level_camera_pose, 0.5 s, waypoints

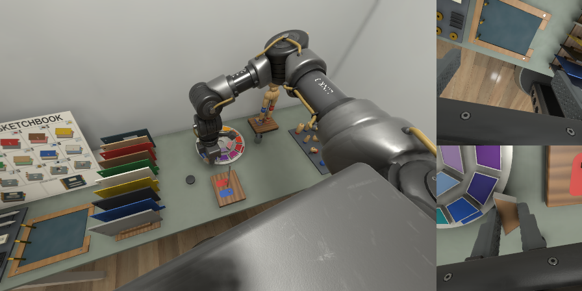R -32 568 359, 0 100 0, 40 0 -92, 22. L -569 329 109, 0 100 0, 91 0 42, 110. Base. Head -25 53. Camera 638, 0 80 60, 100 0 0
R492642340500600500540500408022 L358582277500600500591500542110 B500500500 E500500

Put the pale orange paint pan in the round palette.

R505644366500600500456500410017
